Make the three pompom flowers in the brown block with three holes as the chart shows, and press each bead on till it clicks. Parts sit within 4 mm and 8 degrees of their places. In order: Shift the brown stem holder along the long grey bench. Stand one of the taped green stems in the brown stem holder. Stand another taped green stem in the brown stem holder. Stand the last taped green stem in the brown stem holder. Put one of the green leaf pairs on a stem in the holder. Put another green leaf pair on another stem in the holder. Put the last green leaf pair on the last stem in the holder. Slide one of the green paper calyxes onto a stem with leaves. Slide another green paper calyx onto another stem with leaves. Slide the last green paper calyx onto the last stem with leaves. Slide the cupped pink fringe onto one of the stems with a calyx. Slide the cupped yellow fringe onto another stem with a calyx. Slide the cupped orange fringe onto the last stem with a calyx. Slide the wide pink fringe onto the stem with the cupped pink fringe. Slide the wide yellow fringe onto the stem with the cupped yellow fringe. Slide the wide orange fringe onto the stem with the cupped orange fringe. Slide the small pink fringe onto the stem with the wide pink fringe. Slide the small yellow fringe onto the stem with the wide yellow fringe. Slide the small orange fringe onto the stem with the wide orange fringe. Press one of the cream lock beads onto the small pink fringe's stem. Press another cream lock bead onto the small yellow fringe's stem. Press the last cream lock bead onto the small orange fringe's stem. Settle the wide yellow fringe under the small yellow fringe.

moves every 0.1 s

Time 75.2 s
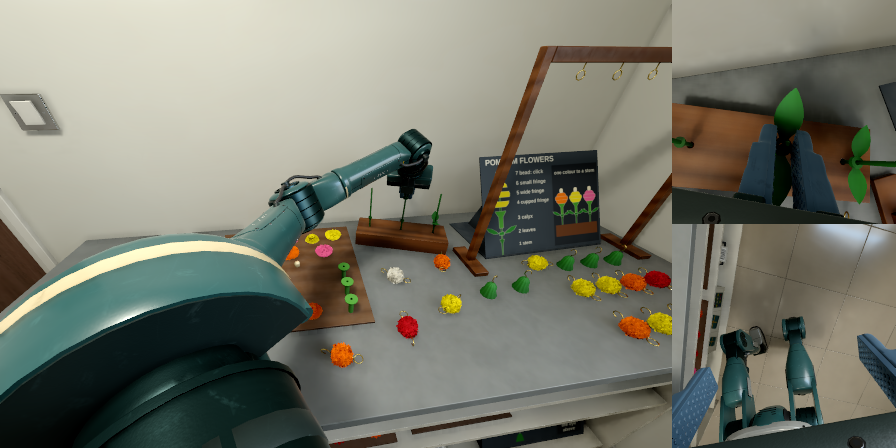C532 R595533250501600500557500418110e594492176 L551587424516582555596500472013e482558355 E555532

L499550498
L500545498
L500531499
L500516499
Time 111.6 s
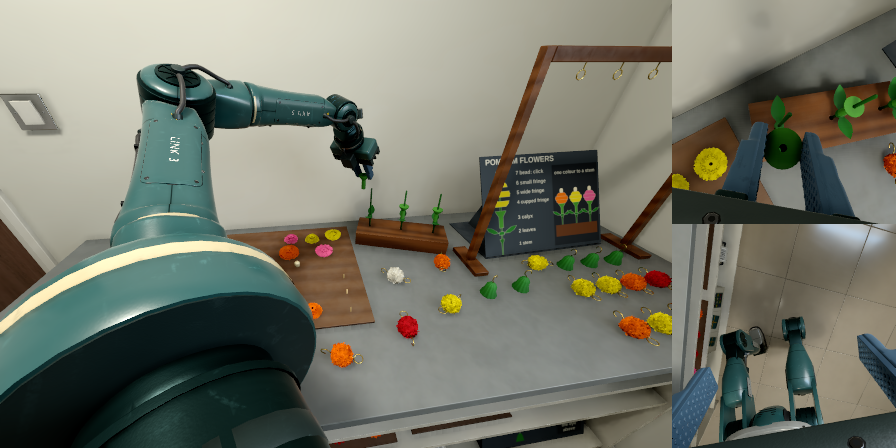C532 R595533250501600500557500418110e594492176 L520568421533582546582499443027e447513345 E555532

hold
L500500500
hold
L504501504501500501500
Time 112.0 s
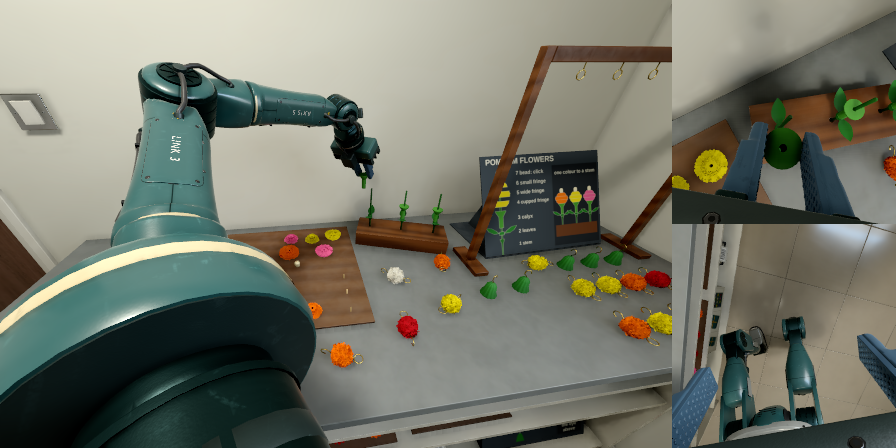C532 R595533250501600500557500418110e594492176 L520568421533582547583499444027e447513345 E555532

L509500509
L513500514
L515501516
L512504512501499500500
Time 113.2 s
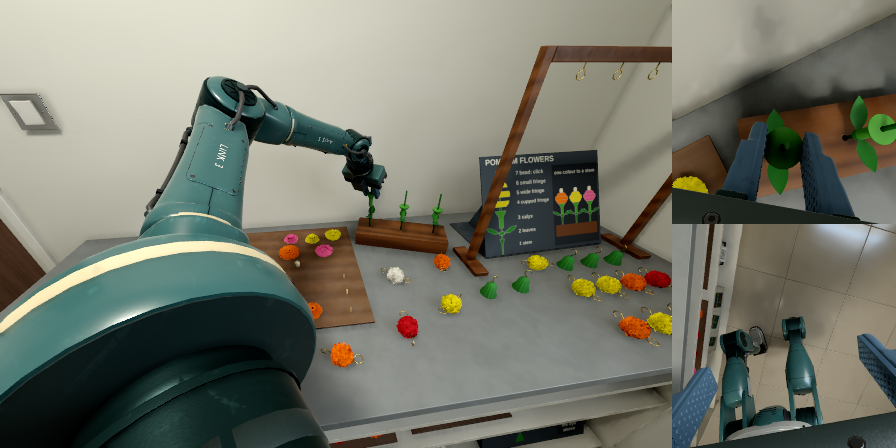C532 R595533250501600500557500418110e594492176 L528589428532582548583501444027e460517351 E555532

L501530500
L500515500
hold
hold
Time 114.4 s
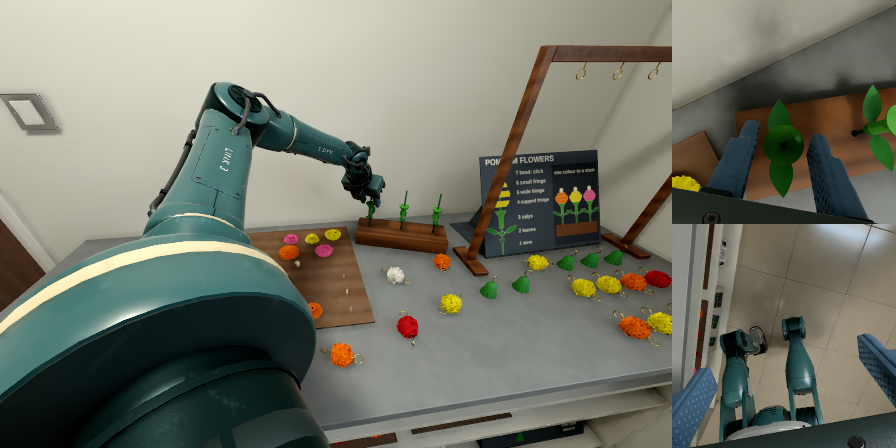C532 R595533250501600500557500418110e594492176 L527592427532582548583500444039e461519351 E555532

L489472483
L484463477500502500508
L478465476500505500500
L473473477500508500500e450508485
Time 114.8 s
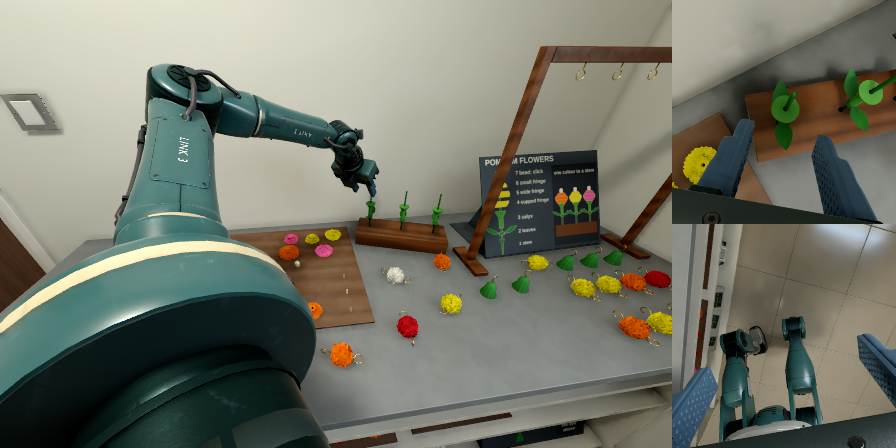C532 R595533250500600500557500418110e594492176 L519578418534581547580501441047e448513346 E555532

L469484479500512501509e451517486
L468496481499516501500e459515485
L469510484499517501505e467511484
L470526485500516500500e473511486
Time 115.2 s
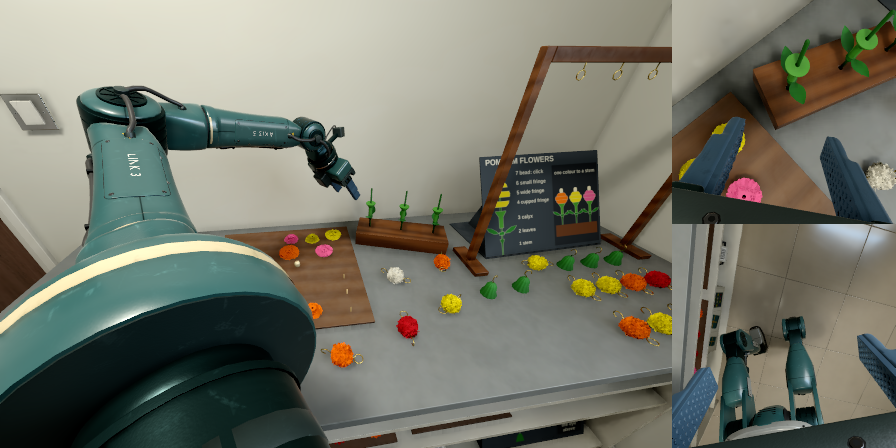C532 R595533250500600500557500418110e594492176 L506578411543582538566501425060e430519340 E555532

L471540486500515500500
L475547489500513500500
L479550491500511501500
L481551492500509501500
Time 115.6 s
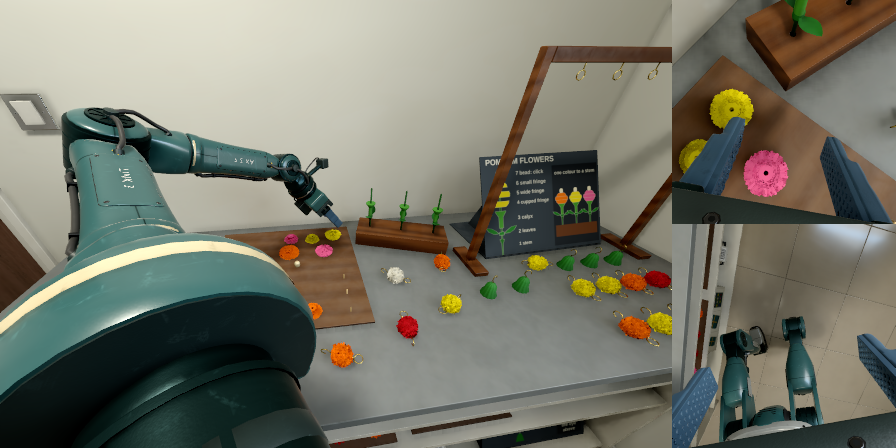C532 R595533250501600500557500418110e594492176 L496598406549582530551500414060e423525337 E555532

L483546493500508500500
L487534495500506500500
L491521497500504501500
L496510498
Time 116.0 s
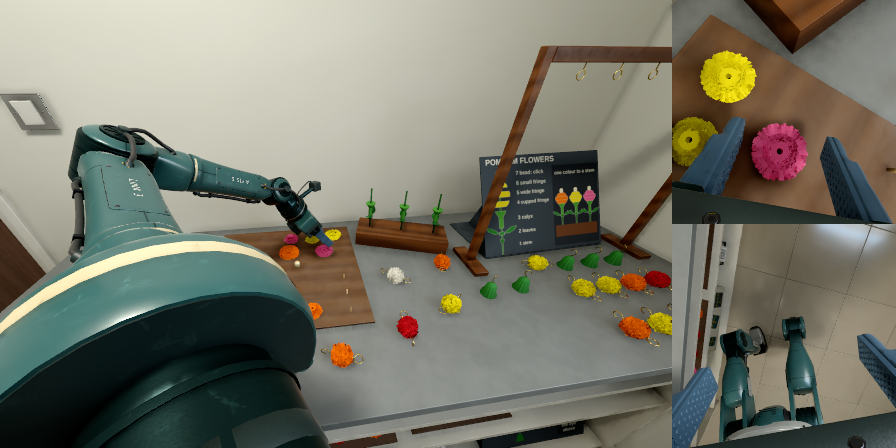C532 R595533250501600500557500418110e594492176 L491611404551582525544500410060e422530338 E555532

hold
hold
hold
L500506500
L500513499500500499500
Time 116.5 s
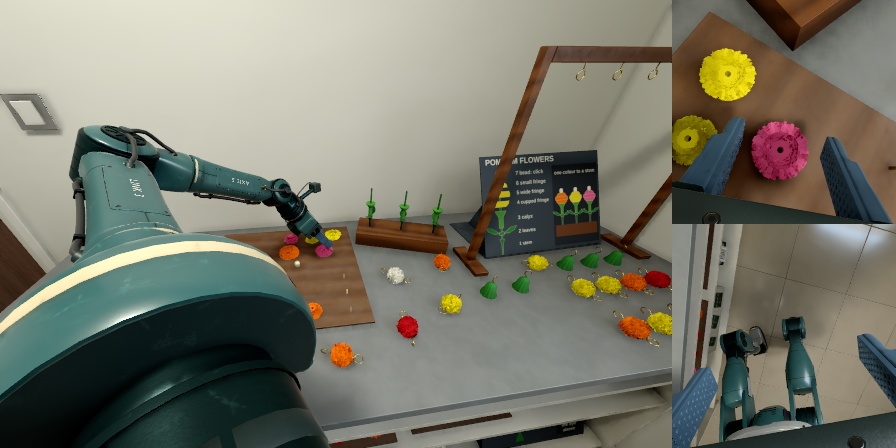C532 R595533250501600500557500418110e594492176 L491612404551582525544500410060e423531338 E555532

L500519498
L500518499
L500516499
L500513500
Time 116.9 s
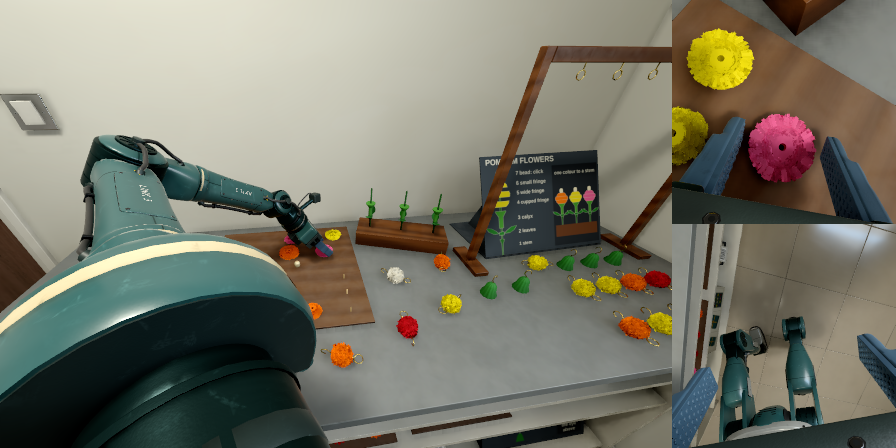C532 R595533250501600500557500418110e594492176 L491619403552582525544500410060e424534340 E555532

L500508500
hold
hold
L500500500500500500497
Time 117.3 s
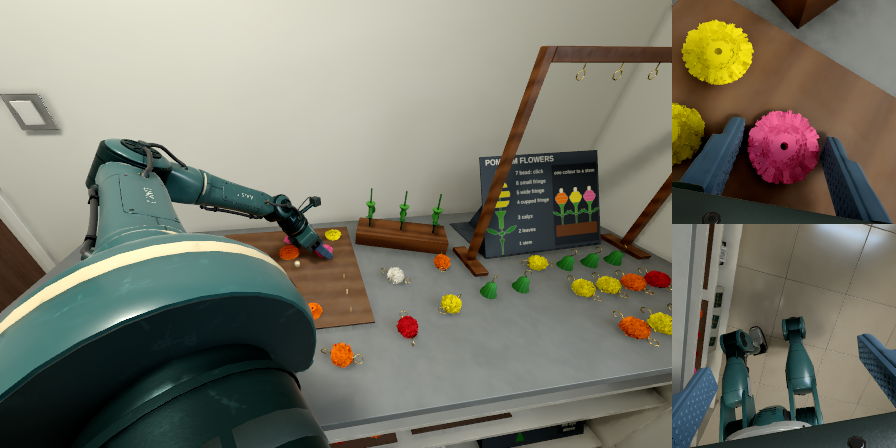C532 R595533250501600500557500418110e594492176 L491621403552582525544500410060e424535340 E555532

hold
L500500500500500500497
hold
L500499500500500500497
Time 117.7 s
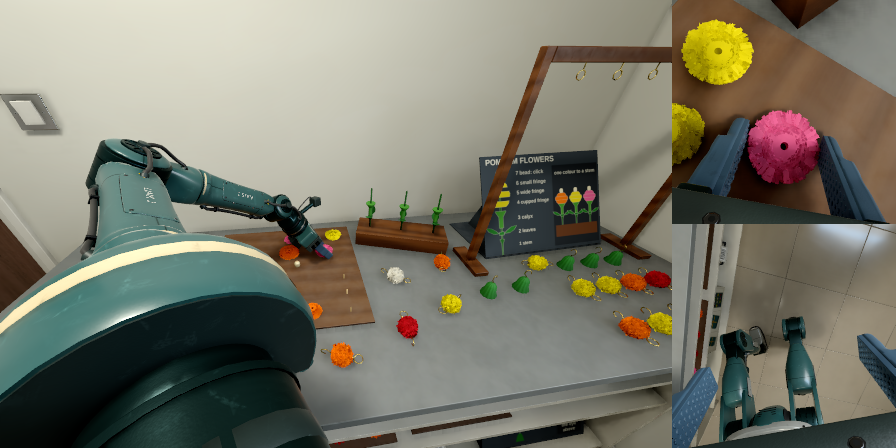C532 R595533250501600500557500418110e594492176 L491621403552582525544500410054e424535340 E555532

hold
L500500500500500500497
hold
L500500500500500500497
hold
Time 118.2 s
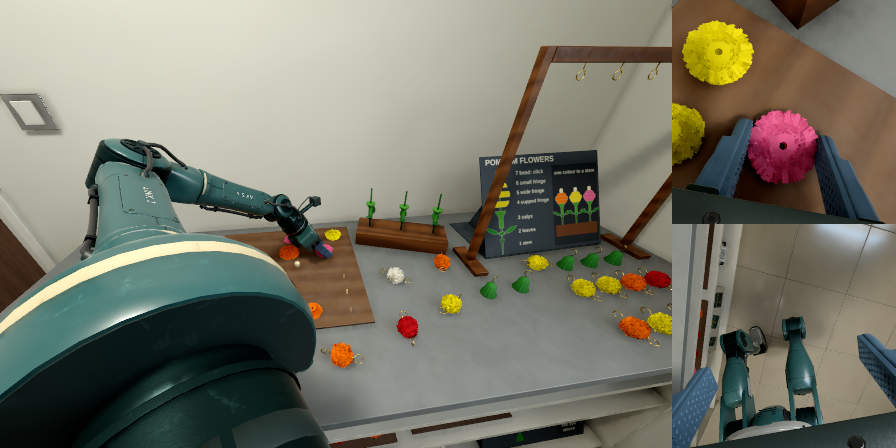C532 R595533250501600500557500418110e594492176 L491621403552582525544500410049e424535340 E555532

L500500500500500500497
L500500500500500500497
L500500500500500500497
L500500500500500500497
hold
L500499500
L500491500500500500497
L502480500
L511468501
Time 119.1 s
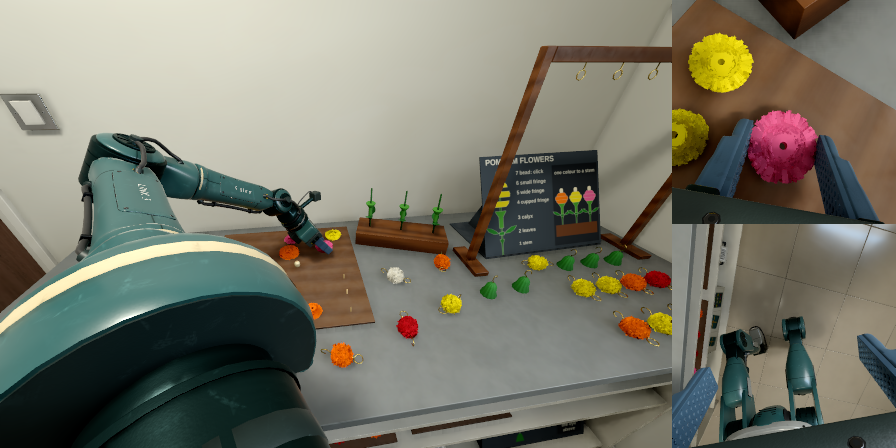C532 R595533250501600500557500418110e594492176 L492616403552582525544500410049e423533339 E555532

L522459503
L529456504
L532456504
L533458503
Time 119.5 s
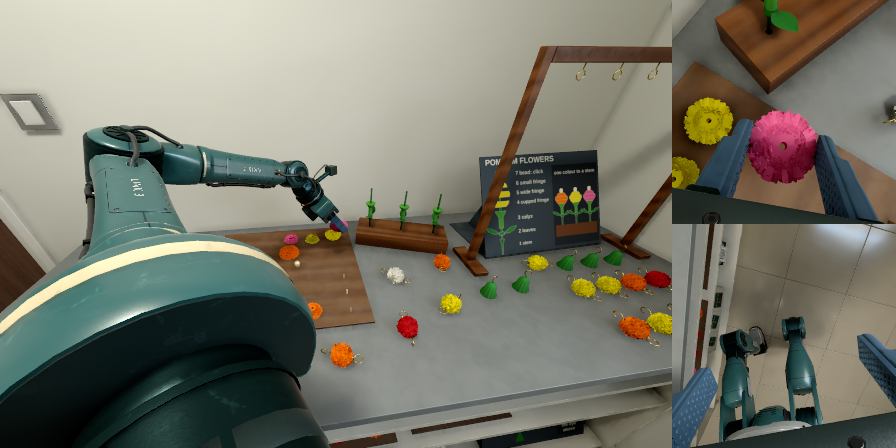C532 R595533250501600500557500418110e594492176 L504597405552582526544500410049e425531340 E555532

L534458504500501500500
L536460504
L538463505
L541469507e543564522
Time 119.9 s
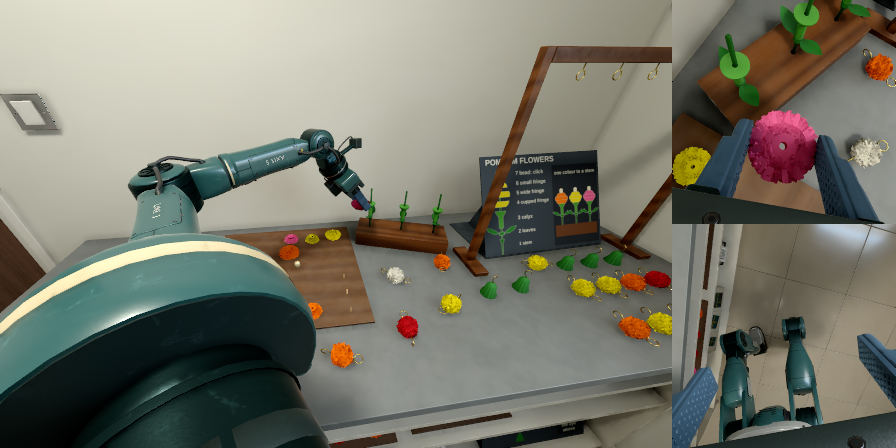C532 R595533250501600500557500418110e594492176 L519581407552582525544500410049e431546345 E555532

L546475507e557552521
L552481506
L554489506
L554494507
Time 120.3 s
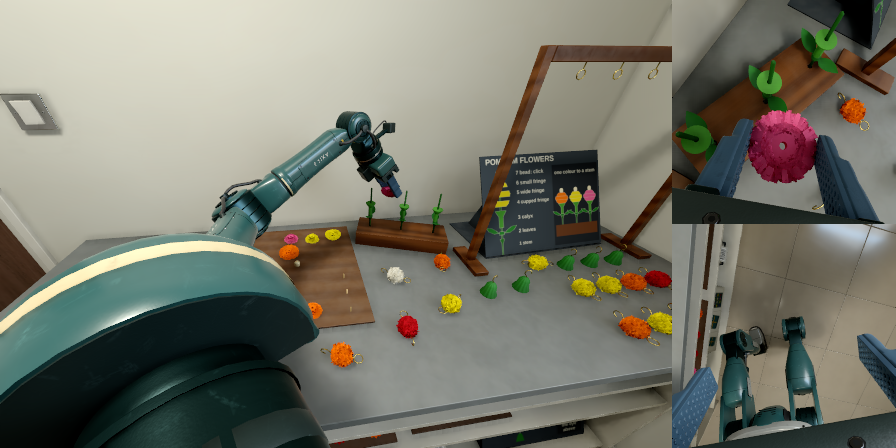C532 R595533250501600500557500418110e594492176 L540574410552582525544500410049e456561353 E555532

L554498506
L554500506
L551501506
L539500505
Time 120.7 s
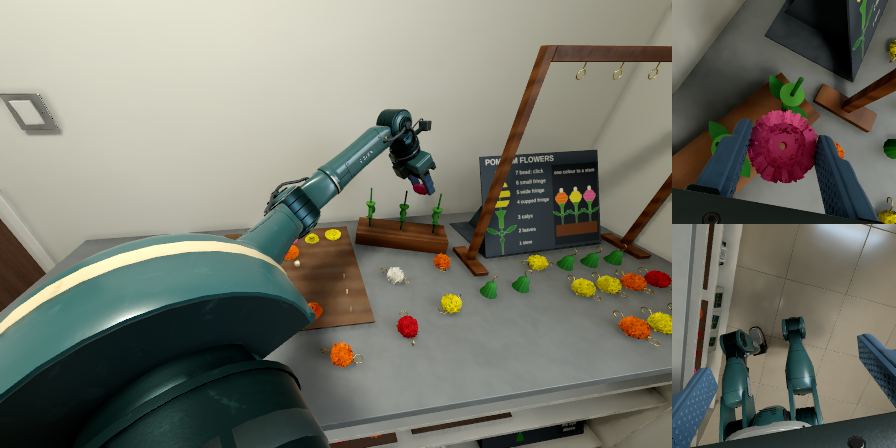C532 R595533250501600500557500418110e594492176 L562574412551582525544500410049e479560354 E555532

L526500504
L512501503
L504501501
hold
hold
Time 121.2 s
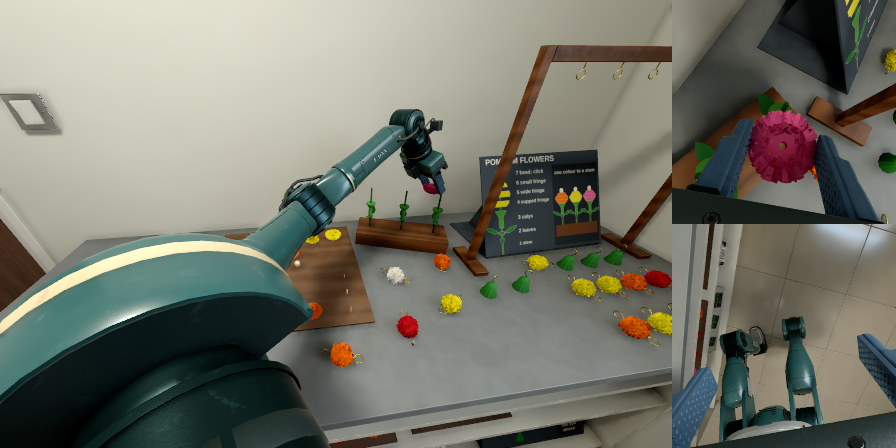C532 R595533250501600500557500418110e594492176 L567574413552582525544500410049e487558354 E555532

hold
hold
L499500501
hold
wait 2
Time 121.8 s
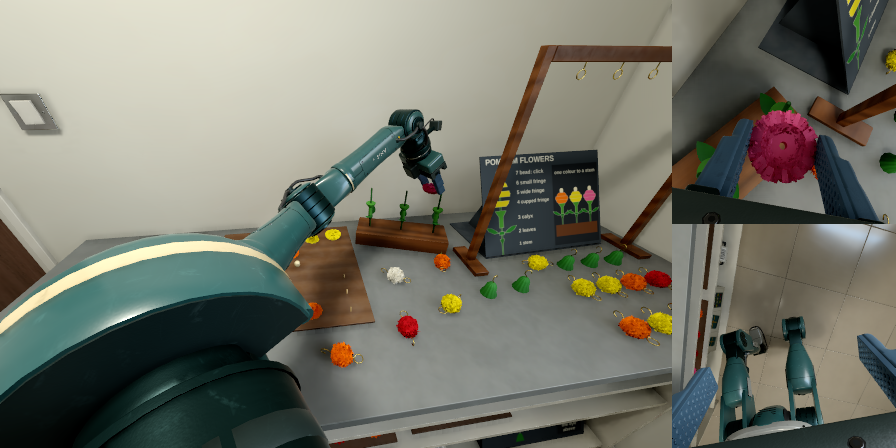C532 R595533250501600500557500418110e594492176 L566574413552582525544500410049e486558354 E555532

L506501503
L513501506
L520502509
L522502509
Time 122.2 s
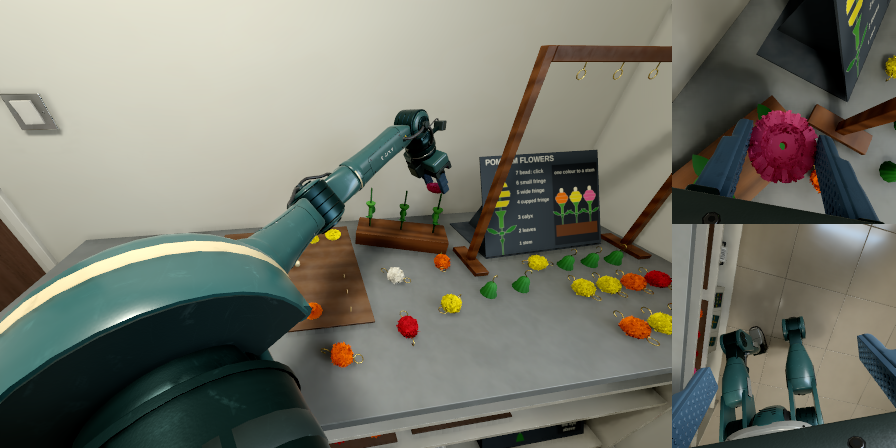C532 R595533250501600500557500418110e594492176 L571575416552582525544500410049e492556353 E555532

L516504507
L509507504
L503510502
L502513500
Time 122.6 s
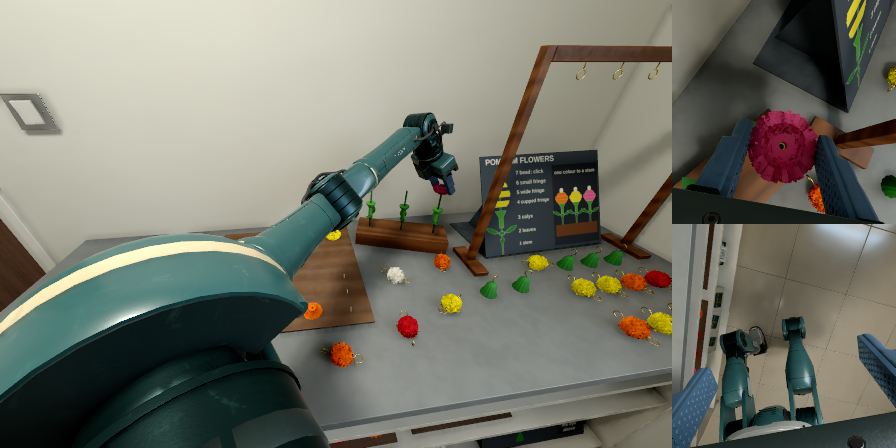C532 R595533250501600500557500418110e594492176 L576577418552582525544500410049e498553351 E555532

L501520500
L502527499
L503529499
L503525499
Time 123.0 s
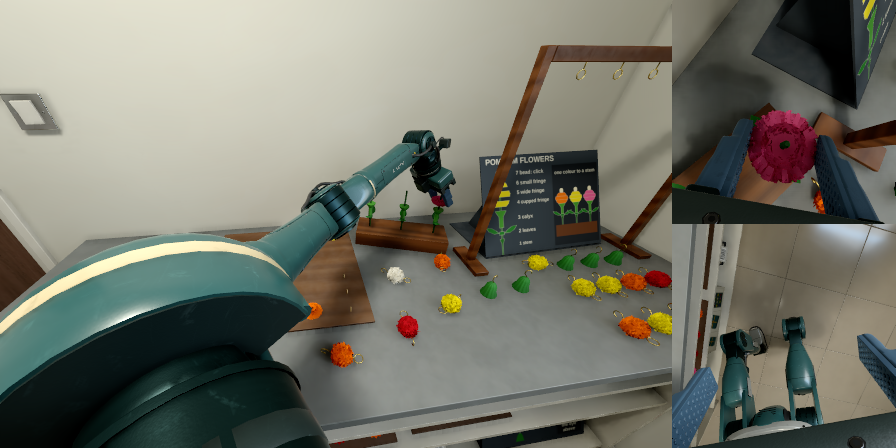C532 R595533250501600500557500418110e594492176 L577587417552582525544500410049e498558350 E555532

L502514499
L500505500
hold
L500502500499500500497
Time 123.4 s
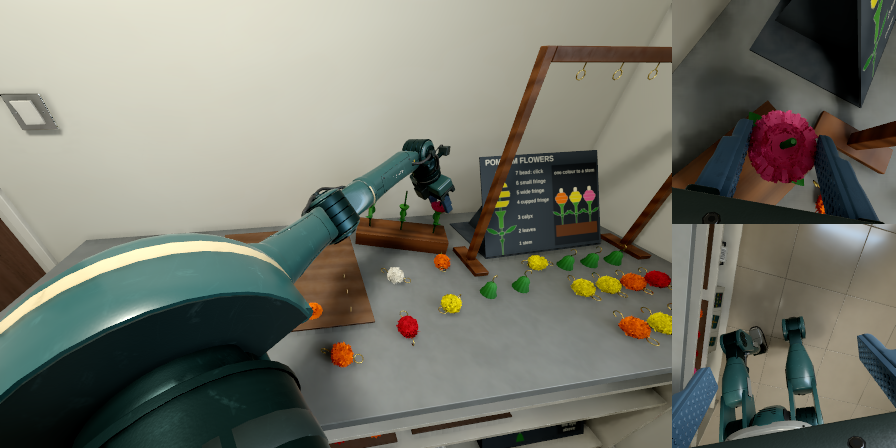C532 R595533250501600500557500418110e594492176 L577591417552582525544500410048e498560350 E555532

hold
L500502500
L500502500500500501510
hold
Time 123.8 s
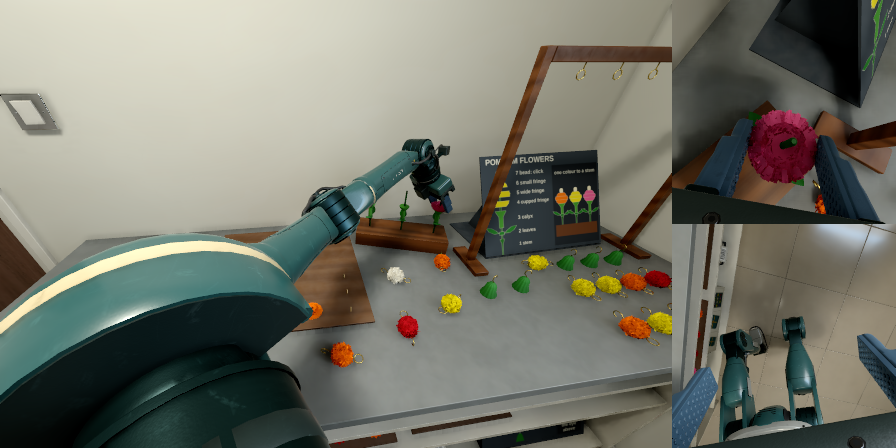C532 R595533250501600500557500418110e594492176 L577591417552582525544500410054e498560350 E555532

hold
hold
L499498500
L494492498
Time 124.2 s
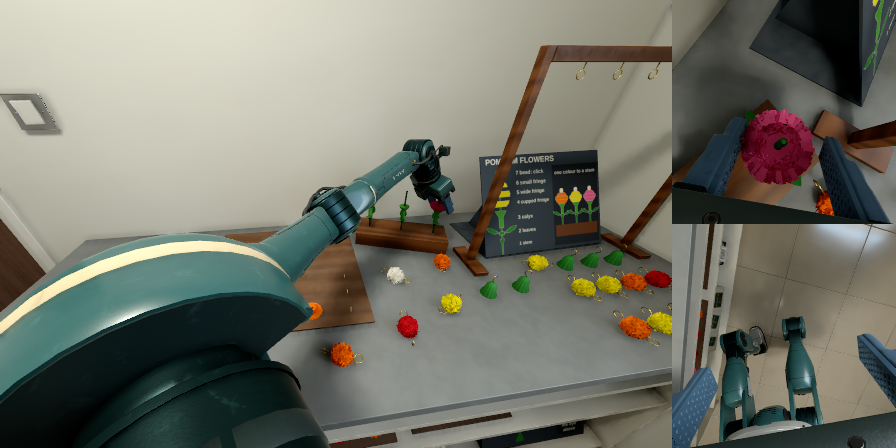C532 R595533250501600500557500418110e594492176 L577591417551582525544500410058e498560350 E555532

L488482495
L479471492
L470466491
L459471495e462504506
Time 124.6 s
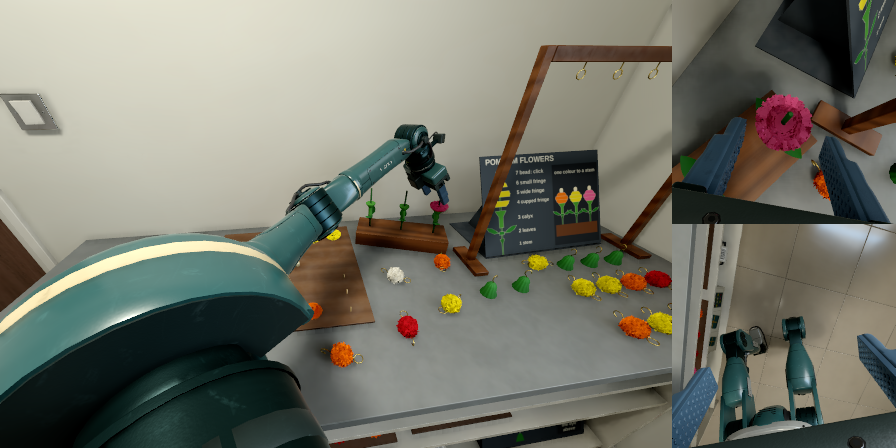C532 R595533250501600500557500418110e594492176 L569580414551582526544500410058e488560353 E555532

L451483501e459505505
L447493507
L445498510
L445502510
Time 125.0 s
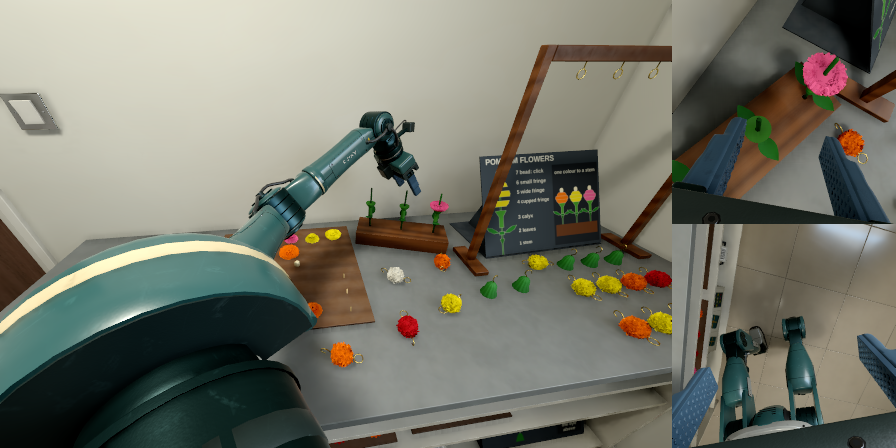C532 R595533250500600500557500418110e594492176 L547576416551582526544500410058e470561355 E555532

L446507510
L447514510
L449521510
L454528509
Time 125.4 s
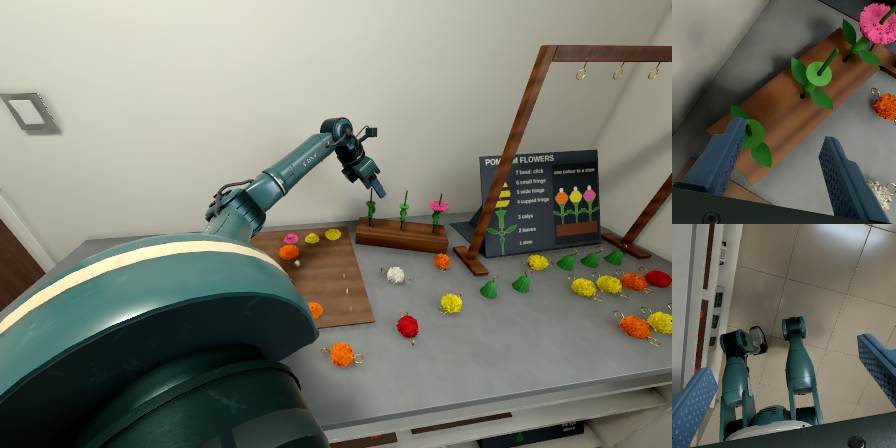C532 R595533250501600500557500418110e594492176 L525581420552582525544500410058e451561352 E555532

L458534508
L462539507500499500500
L464542507
L465543506
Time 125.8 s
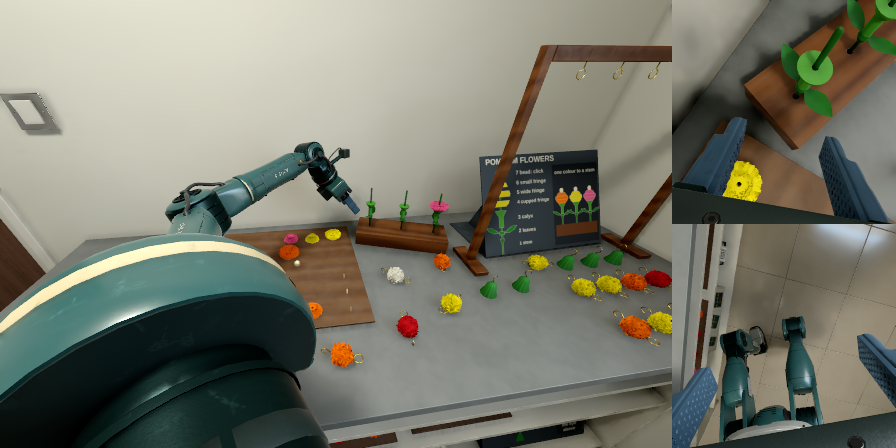C532 R595533250501600500557500418110e594492176 L509596423552582525544500410058e438558348 E555532

L467540506
L474532505
L483521503
L491511502
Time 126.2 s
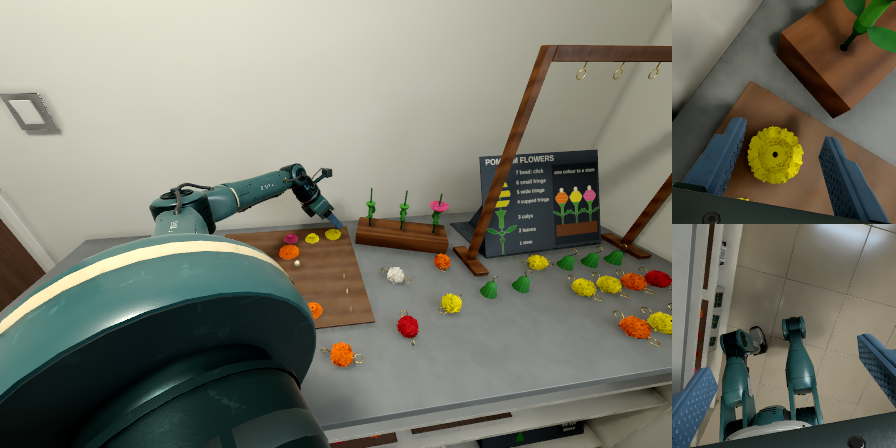C532 R595533250501600500557500418110e594492176 L498610425552582525544500410058e434557346 E555532

hold
L500501500
hold
L500501499
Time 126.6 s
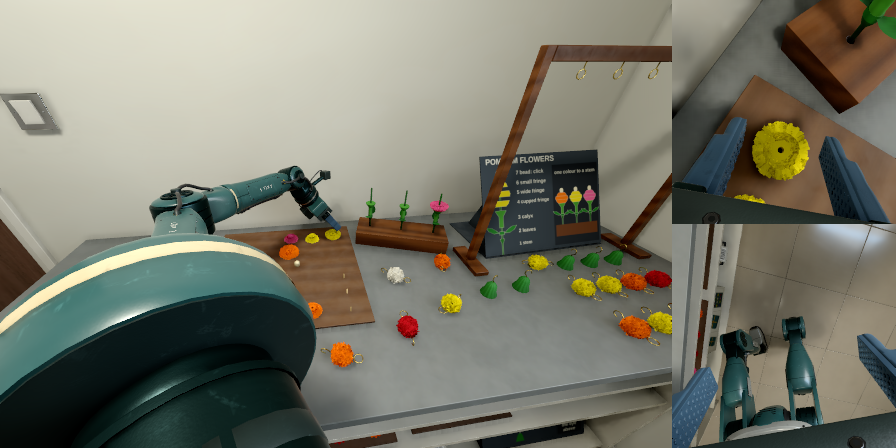C532 R595533250501600500557500418110e594492176 L497611425552582525544500410058e434558346 E555532

L500507499
L501513498
L501519498
L501519498
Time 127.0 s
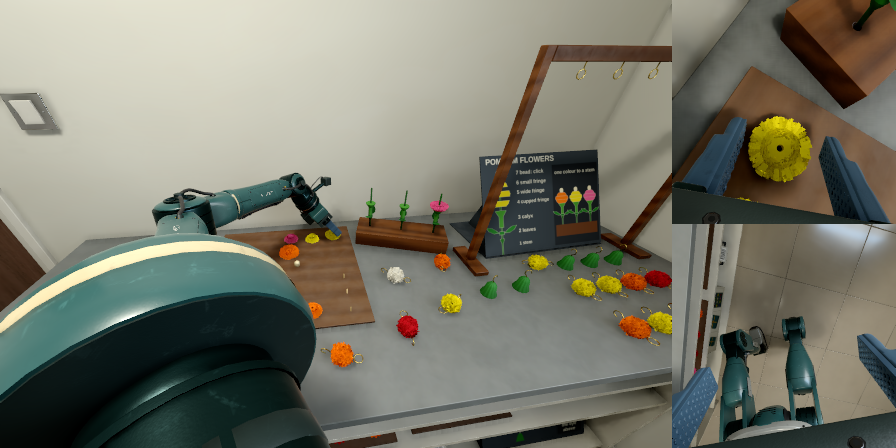C532 R595533250501600500557500418110e594492176 L498617424552582525544500410058e434560345 E555532

L500517499
L500513500
L500508500
hold
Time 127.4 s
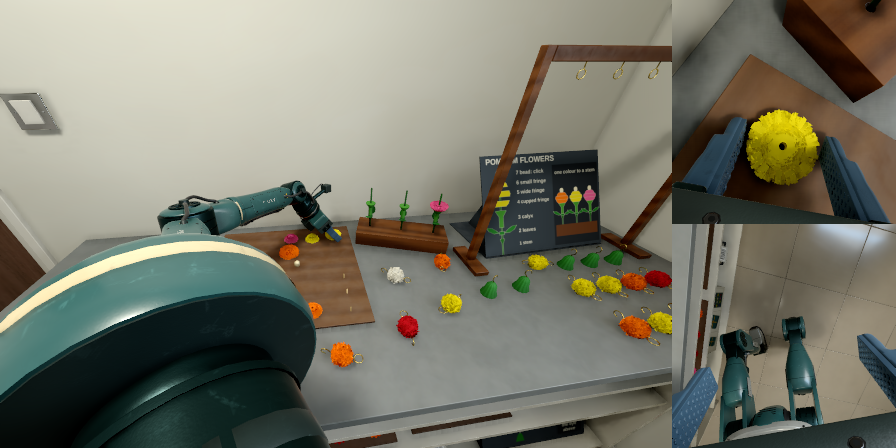C532 R595533250501600500557500418110e594492176 L498621424552582525544500410058e435563345 E555532

hold
L500499500500500500497
hold
L500500500500500500497
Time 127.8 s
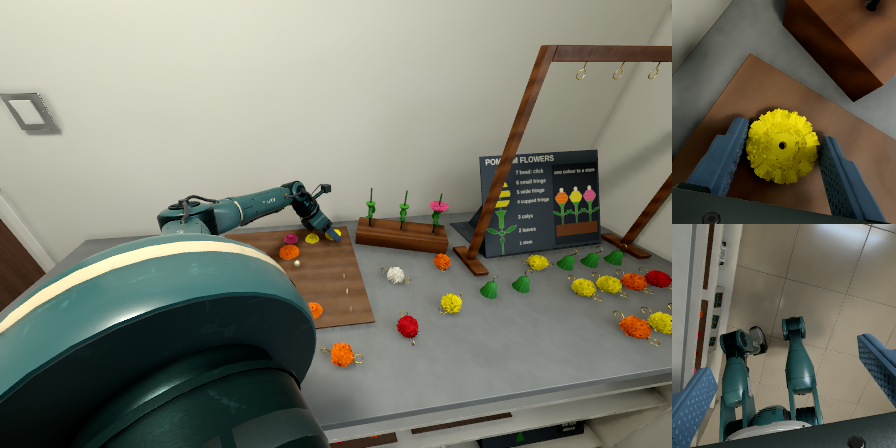C532 R595533250501600500557500418110e594492176 L498621424552582525544500410055e435563345 E555532

L500500500500500500497
hold
L500500500500500500497
hold
